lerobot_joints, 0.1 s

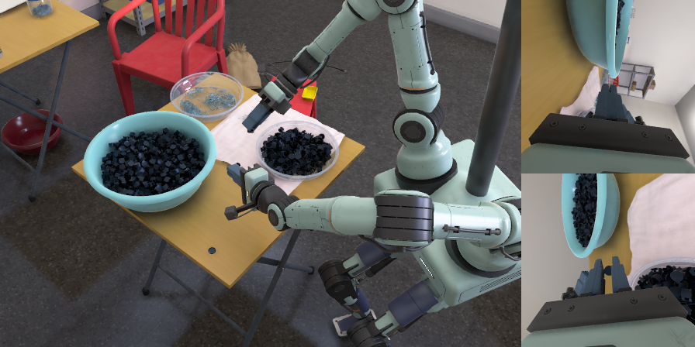R joints 45 -6 0 132 87 39 110, 299 -368 132, 78 18 -60, -46 -49 -74, 17. L joints -12 48 21 100 110 28 95, 383 -238 112, 26 -94 -24, -3 -26 96, 1. Torso joints 179. Camera 588 573 975, -22 -65 -72, -95 32 0
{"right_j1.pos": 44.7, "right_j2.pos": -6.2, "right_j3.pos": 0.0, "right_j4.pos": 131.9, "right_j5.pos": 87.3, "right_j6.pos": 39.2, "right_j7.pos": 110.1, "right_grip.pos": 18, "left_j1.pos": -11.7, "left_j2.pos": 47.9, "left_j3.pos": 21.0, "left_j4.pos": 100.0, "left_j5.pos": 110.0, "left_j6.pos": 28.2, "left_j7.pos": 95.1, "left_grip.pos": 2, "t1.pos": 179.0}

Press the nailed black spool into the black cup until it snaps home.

{"right_j1.pos": 42.1, "right_j2.pos": -4.8, "right_j3.pos": 1.9, "right_j4.pos": 132.4, "right_j5.pos": 92.9, "right_j6.pos": 40.3, "right_j7.pos": 113.0, "right_grip.pos": 0, "left_j1.pos": -11.5, "left_j2.pos": 47.3, "left_j3.pos": 22.1, "left_j4.pos": 103.6, "left_j5.pos": 122.1, "left_j6.pos": 29.5, "left_j7.pos": 95.6, "left_grip.pos": 0, "t1.pos": 179.0}
